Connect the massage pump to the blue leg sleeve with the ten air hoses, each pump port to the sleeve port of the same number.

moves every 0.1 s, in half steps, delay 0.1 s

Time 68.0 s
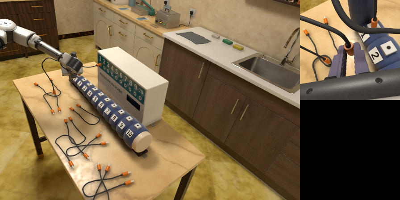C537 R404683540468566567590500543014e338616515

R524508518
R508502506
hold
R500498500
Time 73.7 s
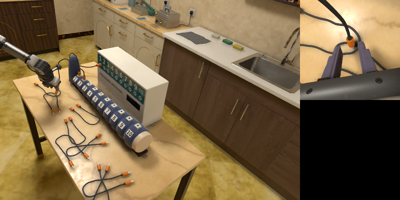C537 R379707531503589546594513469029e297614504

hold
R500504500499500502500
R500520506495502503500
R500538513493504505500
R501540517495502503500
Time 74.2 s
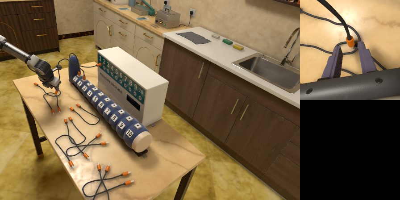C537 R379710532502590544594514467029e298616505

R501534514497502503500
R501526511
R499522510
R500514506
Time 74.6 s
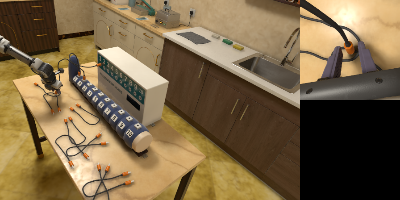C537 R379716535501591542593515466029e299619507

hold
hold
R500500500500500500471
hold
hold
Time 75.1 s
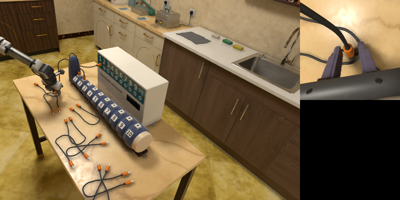C537 R379718535501591542593515466029e300621507

hold
hold
hold
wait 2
R501480498498494496500
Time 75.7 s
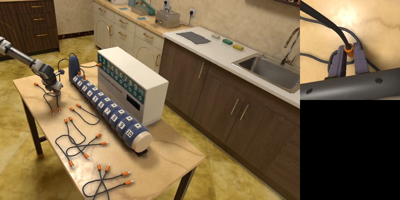C537 R379718535501591542593515466014e300621507

R503458497501486490500
R508436496501470480500
R515426494499454470500
R521426494495442462500
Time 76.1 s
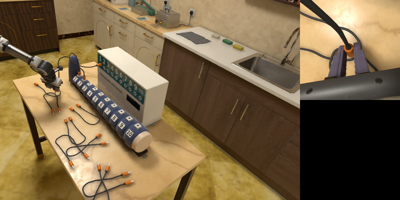C537 R380710535503591542597508476014e297618505

R521436494494436458500e470508485
R522446495493434455500e473516488
R524450497492432454500e481524492
R524452497489432454500
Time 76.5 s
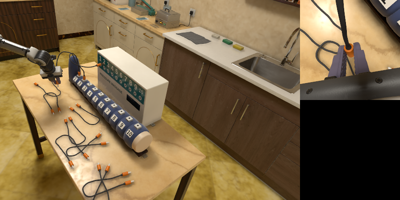C537 R384696533511590541596479520014e291619502

R524452497488432456500
R524452494485432456500
R525454495483432455500e491526498
R527454496482434456500
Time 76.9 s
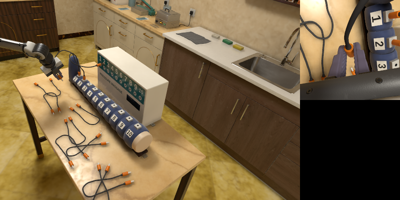C537 R389686533521589540563456564014e287626501

R529454496481434458500
R535454498478434458500
R541456498476434457500
R550458500474434457500e527526518
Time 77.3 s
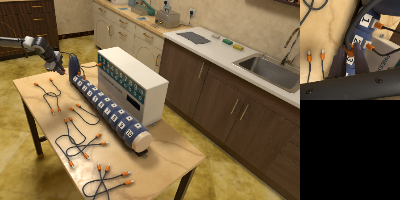C537 R395676532529587539511456589014e288632502

R558460502475436458500e540518524
R579466506475442461500e559516532
R597476512476448464500e581514537
R611490520479456472500
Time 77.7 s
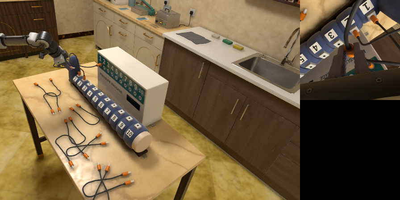C537 R408667532538584538459479589014e297636507

R610504528484466479500
R597522537490480487500e587520524
R580530544495490490500e571516515
R559532542498496496500e552510510
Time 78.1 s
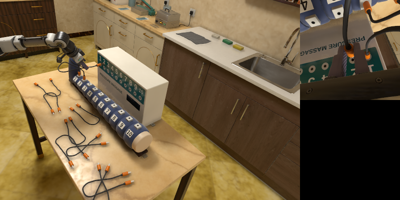C537 R430668538542583536437498577014e317640514

R541528535
R522516521
hold
R499500502
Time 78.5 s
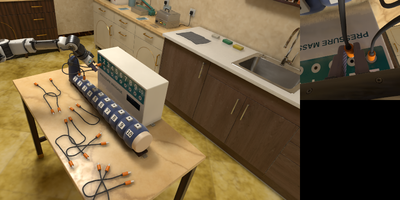C537 R440673544543583536435501576014e326642516

hold
hold
R513500506
R525500511499500502500
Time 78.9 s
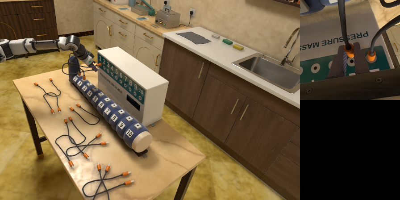C537 R440673545543583536435500576014e326642516

R527500512
R519500511
R515500510
R511500509
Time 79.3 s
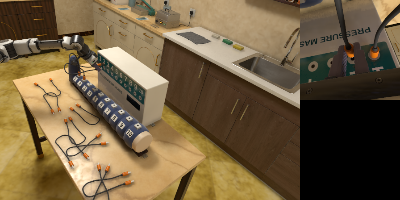C537 R445673547543583536435500576014e332641516

R511500509
R512500510
R514500512
R512500513
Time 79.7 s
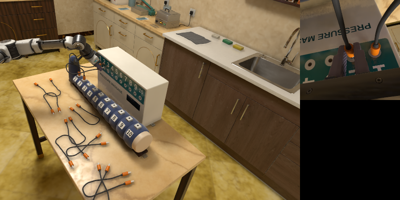C537 R447673549543583536436500576014e334641516

R514500514
R519502518504500498500
R520502520e513492500
R522502524504498495500
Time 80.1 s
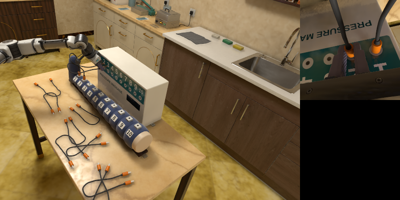C537 R449673550542584535436500577014e336641517

R528502529505498494500
R531502531
R531502531
R525502526
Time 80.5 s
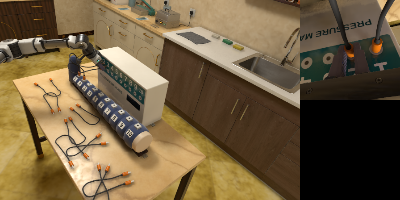C537 R450673551541584535436500576014e338640516

R517502520
R510500513505500494500
R504500508504500495500
R502500504503498497500
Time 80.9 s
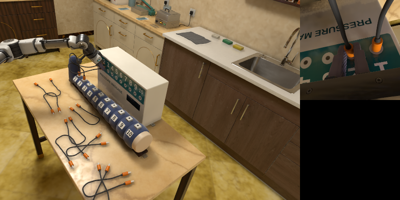C537 R450673551542584535436500577014e337640517

R500500503501498498500
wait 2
R499500502
R496500499501500498515
hold
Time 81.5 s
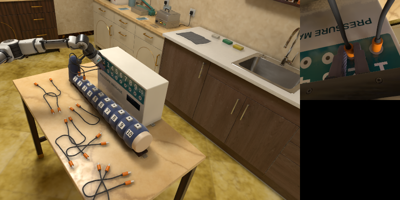C537 R450673551542583536435500576014e337641517

hold
hold
R498496499497500503500
R494474498491500511500
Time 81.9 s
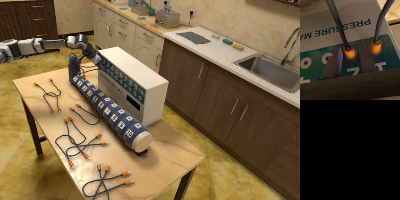C537 R449673551542583536435500576029e336641517

R488448493482498521500
R482420485473498532500e561422496
R475404477466500540500e577408489
R469394474464500543500e588408480
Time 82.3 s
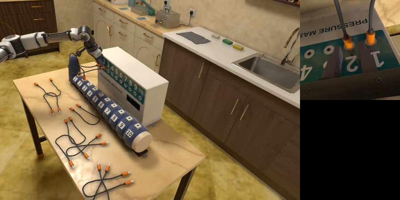C537 R447664549530592526435500576029e343632516

R462398471462502542500e577410471
R440420460470510532500e517416477
R412450452479520519500e450438494
R391486450488526505500e387470507
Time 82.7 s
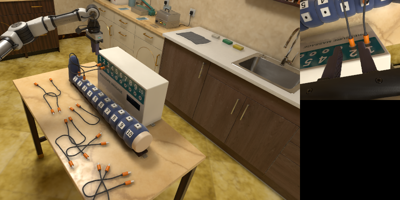C537 R439644542503600502438501578029e355613512

R384512449494530495500e353486504
R380530446498534490500e342506498
R381538449499536489500e347530492
R386554461500536487500e355554485
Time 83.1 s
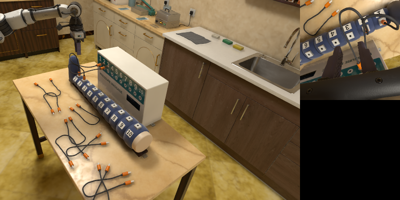C537 R415644532503600496456505590029e328609512

R392572477500536487500e371572480
R405592495500536487500e387586476
R420604511500534487500e404588471
R433612524502532488500e425590471
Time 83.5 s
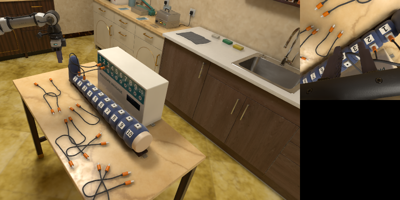C537 R393658527511599496481506598029e301622508

R437614531503530490486
R442616532503530490500e446580465
R443616530503530490500e450576460
R447618529505528491500e460574461
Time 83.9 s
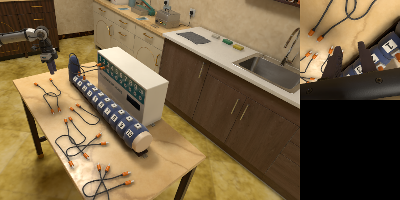C537 R379681533518598495504505600029e287641501

R457618524505526491500e467570462
R474606515504520493500
R489584507504512495500
R497546500
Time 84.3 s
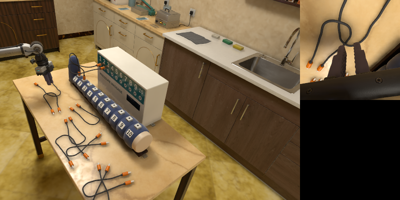C537 R370705538524597494522501598015e280655494

R500516500
R500500500
hold
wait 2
R506512500
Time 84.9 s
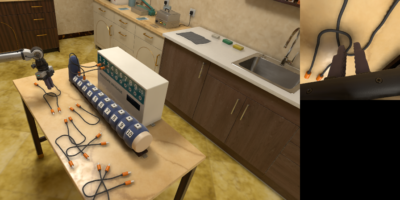C537 R370711538524597494524500597015e280659493

R514526499
R515532497
R513528498
R507524498
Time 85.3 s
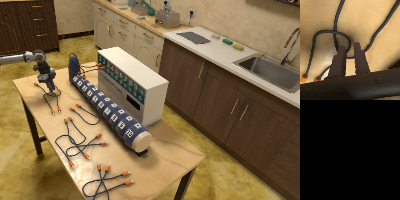C537 R373717538524597494524500597015e282662493

R506522500
R506520500
R504518498e505500504
R503512500e503498503
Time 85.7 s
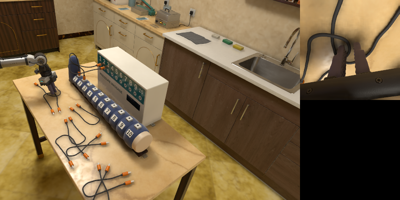C537 R374721538524597494524500597015e283664493

hold
hold
R500502500500502500485
hold
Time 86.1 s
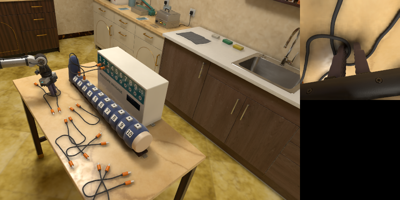C537 R374721538524597494524500597015e283663493

hold
hold
hold
hold
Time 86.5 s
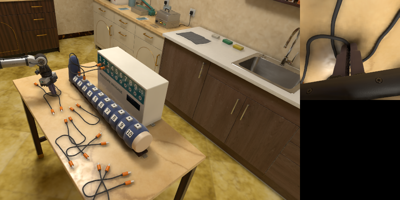C537 R374721538524597494524500597004e283663493

hold
R502488501
R502472507
R502456513
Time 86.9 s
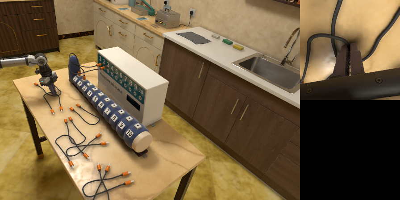C537 R374720538524597494524500597004e283663494

R504446514
R504440514500498500500
R502440510e502466513
R500438506e499464510
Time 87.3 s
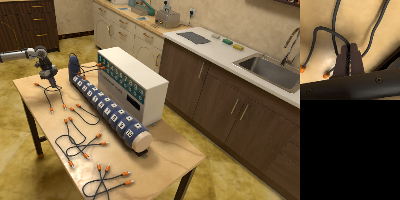C537 R375709541524597494524500597004e284658496

R501434498500498500500e496464507
R498434490
R496434486499496502500
R496432483
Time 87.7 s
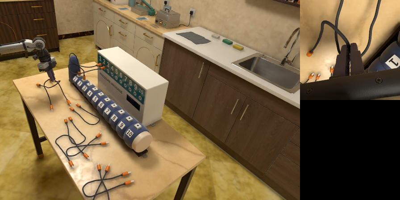C537 R374693539524597495522500598004e283650498

R496432481500496500500
R496432481500496500500e491466498
R496432481500496500500e491462498
R496434481498496499500e496462499
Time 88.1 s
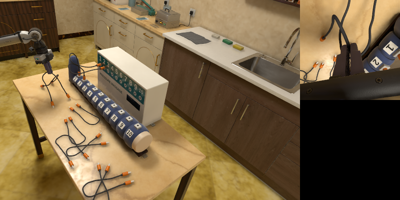C537 R373679535523597496519500598004e281642497

R496434481498496499500e494464498
R494432482500496500500
R495434478499494502500
R501434467499486502500
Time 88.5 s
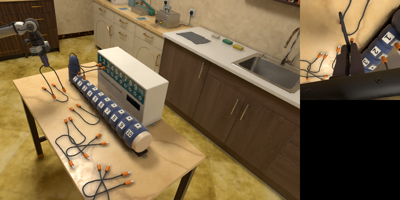C537 R372667532524597496517500599004e280637497

R506444453500476503500e495456493
R514466434502460501500e490456487
R523490417502446501500e489460485
R526508410502438501500e493464489
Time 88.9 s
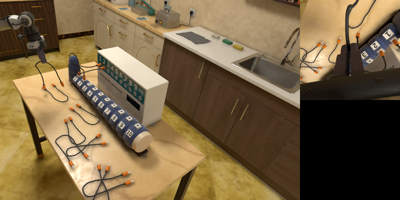C537 R374657520522597501494500600004e279628495

R528520411500436500500e504462495
R526538423500436497500e507466498
R522558443501442496500
R509576476501458496500
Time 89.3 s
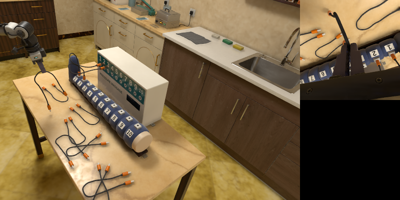C537 R380665501520597513447499585004e279620494

R496586507501474498500
R485588524500486500500e485540496
R475584526500494500500e476538485
R467578524501496498500
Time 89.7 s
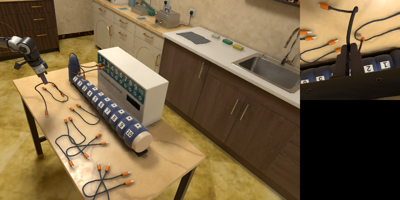C537 R379681504518597515437500578004e278625494

R462574520
R461570525
R460566532
R460562535
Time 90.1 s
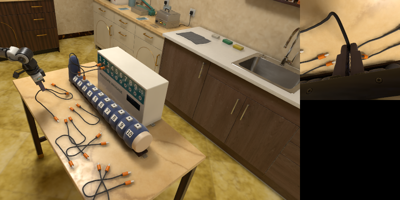C537 R371696509519597516436500577004e271634488

R461560537e478522473
R461558540
R462556542
R470554532
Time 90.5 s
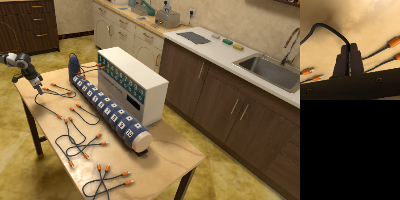C537 R363709518519597516436500577004e266640483

R479552522
R491542511
R497532503499500502500
R500516500
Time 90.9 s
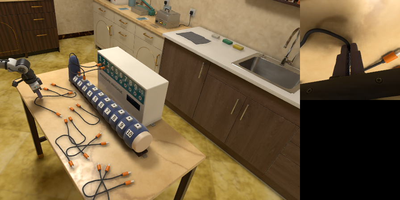C537 R359719522519597516436500576004e265646480

R500506500
hold
hold
R500500500500500500525
hold
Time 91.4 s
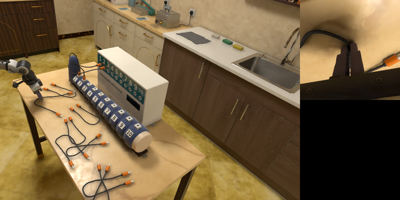C537 R359720522519597516436500577004e265647481

hold
hold
hold
hold
hold
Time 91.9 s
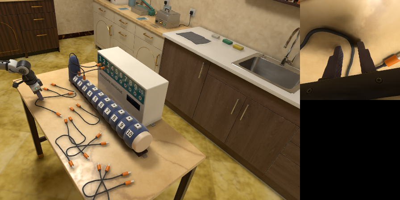C537 R359720522519597516436500577029e265647481

hold
R498486499
R495460496
R504434498503500497500e493460496
R524416509506500492500
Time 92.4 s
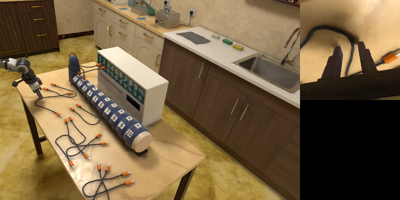C537 R359717521519597516436500577029e265645480

R552414525509502489500
R576424540510504485500
R593448547513504482500e546504551
R602474552515504482500e554516556
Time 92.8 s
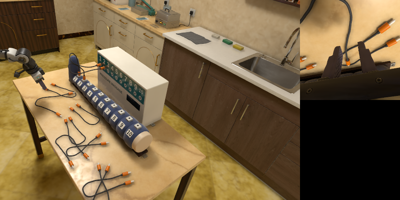C537 R368700526526594521437500577029e268639484

R604508551517504480500e554534551
R598542548517504480500
R574564536513504485500
R540574518508504491500
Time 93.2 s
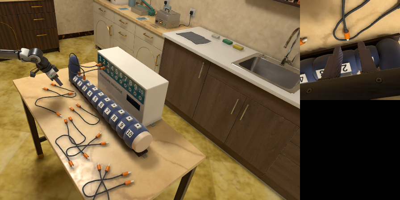C537 R391701537540586530439500580029e281649496

R512560505505502494500
R500530500
hold
hold
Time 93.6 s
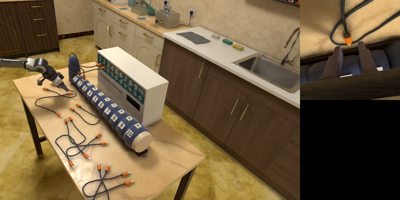C537 R395711539544584532440500580029e282655495

R507520504500506500500
R516536506501514498500
R519538508501512498500e515512507
R516530509500506500500
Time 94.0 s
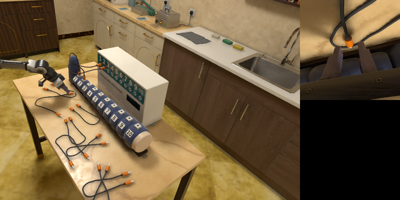C537 R396714539546584531444500583029e283657496

R512526507500502500500
R510522506
R506512505
hold
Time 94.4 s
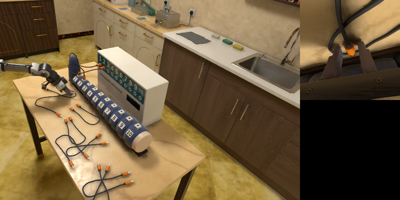C537 R399720541547583530446500584029e286660497

hold
R501502498500500500471
hold
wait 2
R500502500
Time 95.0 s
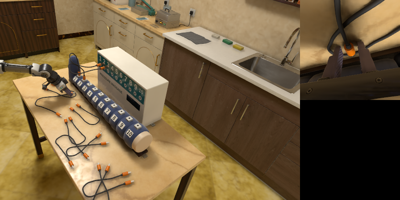C537 R400720541547583529446500584021e286660497

hold
hold
hold
R500480503503502503500
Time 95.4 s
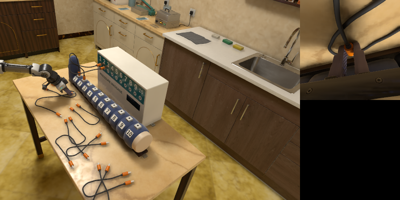C537 R399720541547583529446500584013e286660497

R500458500506504505500
R501434490516514516500
R501422477528524529500e514412530
R501426467538534542500
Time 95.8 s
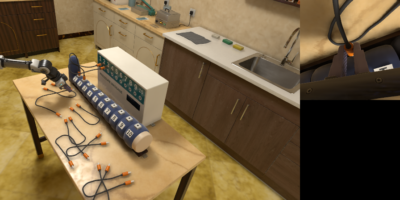C537 R399711540542584533453489587013e286654499

R499438460541540550500
R499448457540544558500
R499452455538544561500e584390534
R499456455532542564500e596392529
